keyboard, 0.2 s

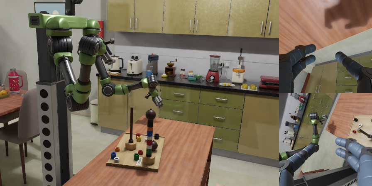R -148 164 1366, 42 54 73, 25 70 -67, 38, tips 0 -28 146, 12 27 146, -12 27 146. L 175 610 1959, 42 90 6, -43 14 89, 38, tips 0 28 145, 12 -27 147, -12 -27 147. Camera 1547, 1 25 97, 100 -3 0

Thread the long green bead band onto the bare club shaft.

R> d18 f18 s25 i6 e7 l1 L> a6 f3 s33 i1 e5
